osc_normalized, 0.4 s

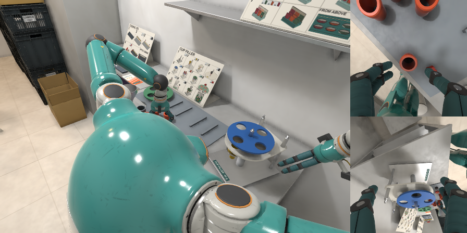R 427 -256 251, 13 41 -90, -95 32 1, 126, tips 0 -75 146, 12 74 147, -12 74 147. L 273 317 104, 0 0 -100, 75 -66 0, 67, tips 0 43 146, 12 -41 147, -12 -41 147. Base. Camera -175 -291 748, 53 58 -62, 76 -64 4

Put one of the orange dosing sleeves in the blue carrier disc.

[0.000, 0.000, 0.000, 0.000, 0.000, 0.000, -1.00, 0.000, 0.000, 0.000, 0.000, 0.000, 0.000, 0.000, 0.000, 0.000, 0.004, -0.004, -0.197, 0.000, 0.000, 0.000, -0.06, 0.000, 0.000, 0.000, 0.000, 0.000, 0.000, 0.000, 0.000, 0.000, 0.000, 0.000, 0.000]
